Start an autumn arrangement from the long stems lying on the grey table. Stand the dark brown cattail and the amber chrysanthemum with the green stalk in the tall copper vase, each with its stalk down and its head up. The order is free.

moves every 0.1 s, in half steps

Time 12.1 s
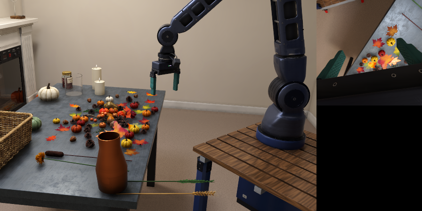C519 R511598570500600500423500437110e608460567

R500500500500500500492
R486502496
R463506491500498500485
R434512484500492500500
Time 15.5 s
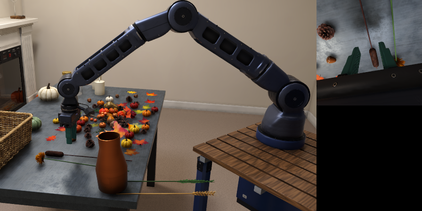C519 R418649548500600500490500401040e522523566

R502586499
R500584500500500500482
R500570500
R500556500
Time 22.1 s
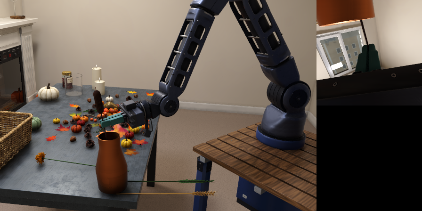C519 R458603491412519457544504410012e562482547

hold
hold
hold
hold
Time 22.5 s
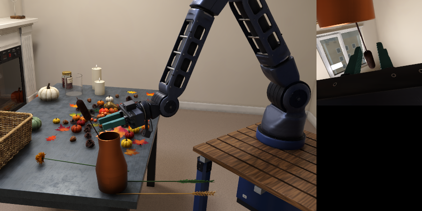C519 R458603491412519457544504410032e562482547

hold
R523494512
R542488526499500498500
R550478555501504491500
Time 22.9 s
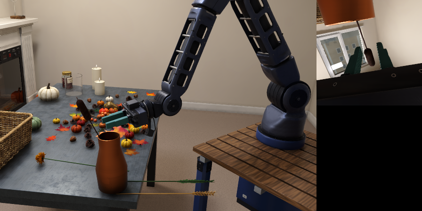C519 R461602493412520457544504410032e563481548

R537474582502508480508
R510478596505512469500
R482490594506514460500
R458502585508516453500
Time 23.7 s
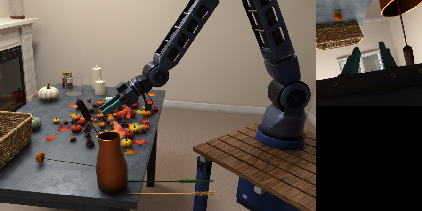C519 R453603517423558473529494405040e575473559

R429536548509518449500
R428542544509518449500
R431548539509518451500
R431550535507518451500
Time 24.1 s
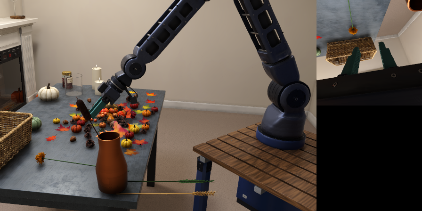C519 R442610524439578483518492402040e567477559

R434554530507518451500
R435558526507518451500
R438560522509516451500e403576481
R440564522509516451500e400586482
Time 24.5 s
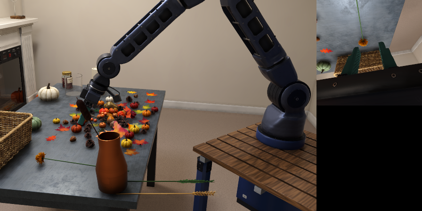C519 R432619528461591491507493401040e554487555

R441566519509516449500
R444570516509518449500
R447572511507518451500
R446580509507516458500
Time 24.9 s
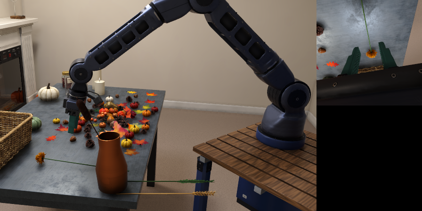C519 R423629531486599497496497400040e538503553

R446586507507512464500
R449584506505508475500
R459574503
R473548502
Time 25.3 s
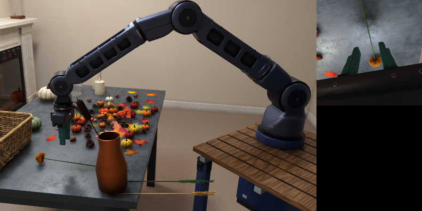C519 R415642532500600500491500400040e524521551

R485526501
hold
hold
hold
hold
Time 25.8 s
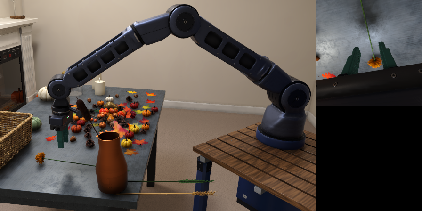C519 R414644532500600500491500400040e522524550

R502522499
R502544499
R502572499
R500584500500500500492
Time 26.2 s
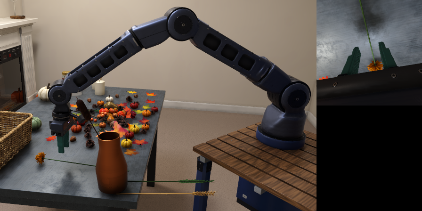C519 R414651532500600500491500400040e521527550

R500586500
R500582500500500500482
R500566500
R500552500
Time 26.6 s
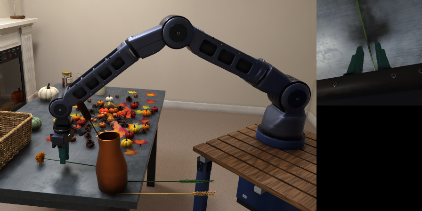C519 R414663532500600500491500400022e517534550

R500530500
R500516500
hold
R500502500500500500478
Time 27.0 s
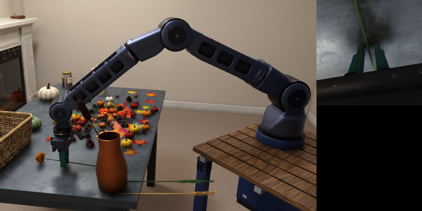C519 R414666532500600500491500400012e516536550

hold
hold
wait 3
R500478500
R499452498
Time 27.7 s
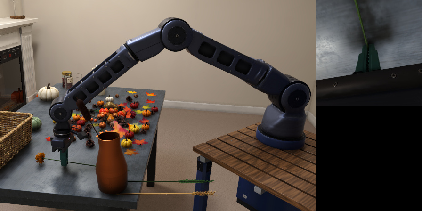C519 R414666532500600500491500400002e516536550

R499418496501500502500
R498394494499500504500
R497372490499498509500
R498360488497496511500
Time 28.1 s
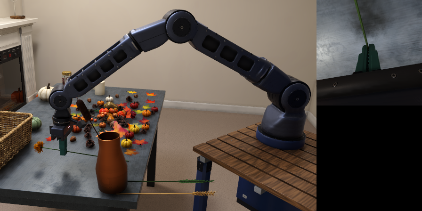C519 R414652531498600500492499400002e520527550

R499354484499496515500
R500352481497494518500
R501350477497494522500
R502352474496492527500
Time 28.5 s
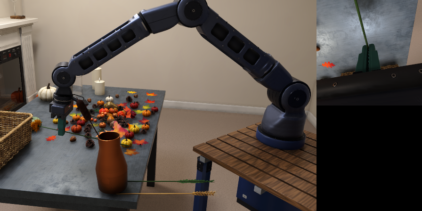C519 R414629528489599498495498400002e530513551

R503350472495492531500
R508352468496490533500
R512352467495490535500
R518352465493490538500
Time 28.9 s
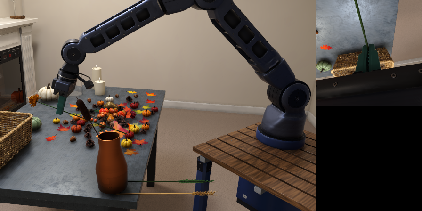C519 R415606524472596495500495400002e542498551

R524354465492490540500
R530354463493488542500
R538358462493486544500
R544360460495486548500
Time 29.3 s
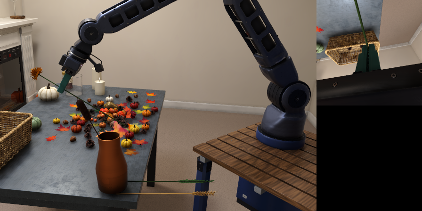C519 R419583518452587489508492401002e559483553

R550368460493486549500
R557376461491486549500
R562388463491486549500
R567396466493486551500
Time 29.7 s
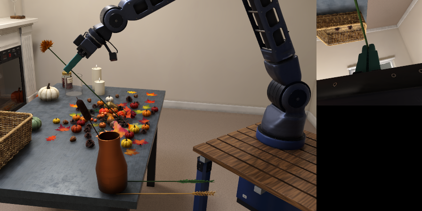C519 R427563512432571481517491402002e577472555

R571408466493486551500
R575416467493486549500
R577430466491486549500
R579440464493486549500
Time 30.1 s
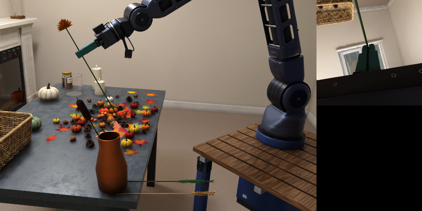C519 R438550507417550474527493404002e594465556

R572458464492488547500
R563472462493488542500
R545488462494492533500
R526500462495494525500
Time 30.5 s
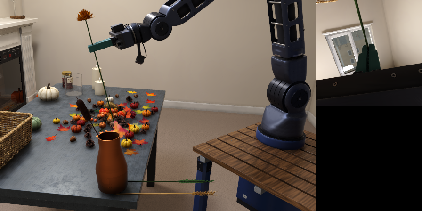C519 R449544501410528466534497406002e603462555

R512506473499496515500
hold
hold
hold
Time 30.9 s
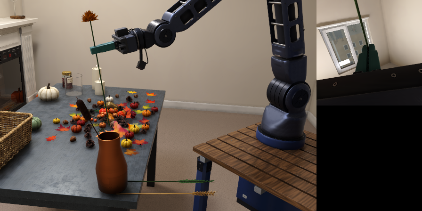C519 R450545497409522465536499407002e602463553

hold
R500522500
R500546500
R503576501
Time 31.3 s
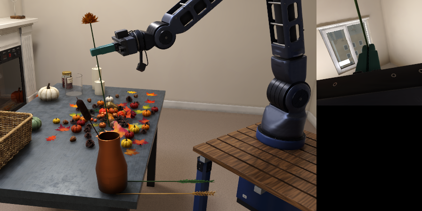C519 R450548497409522465536499407002e600463553

R506598504
R508616506
R509628508
R511632509
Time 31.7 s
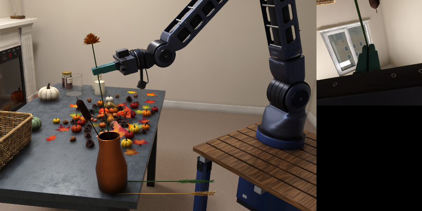C519 R451564498409522465536499407002e591466550

R512636511
R514634510
R513630508
R511618507e421546471
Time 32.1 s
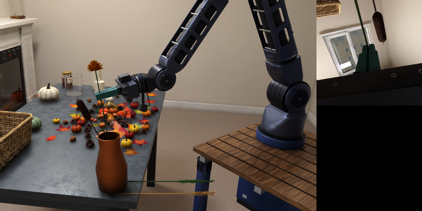C519 R453585499409522465536499407002e578473547

R511602507e430544472
R508578506
R506556504500500500530
R503534503
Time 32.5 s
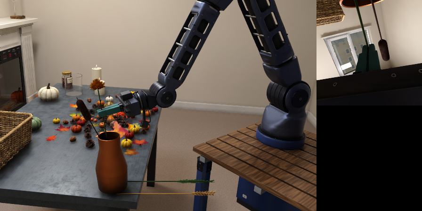C519 R454599500409522465536499407002e569478543

hold
hold
hold
hold
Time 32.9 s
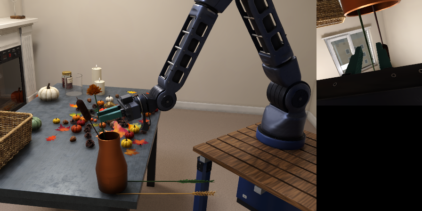C519 R454601501409522465536499407032e567480542

hold
hold
hold
hold
R521494508
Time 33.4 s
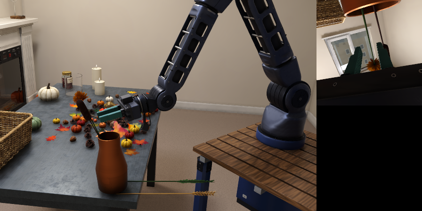C519 R454601501409522465536499407032e567480542

R545488517
R573474529
R589462534500500500528
R592446537
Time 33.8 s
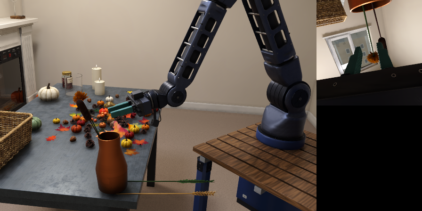C519 R465597505409522465536499407032e573475545

R586436533
R570434528
R550442519
R532460513
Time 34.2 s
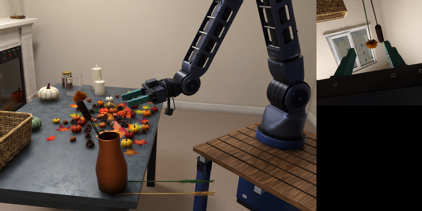C519 R476587509409522465536499407060e588467550

hold
hold
hold
hold
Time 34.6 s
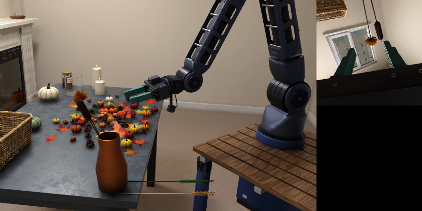C519 R477586509409522465536499407060e592466552

hold
hold
hold
hold
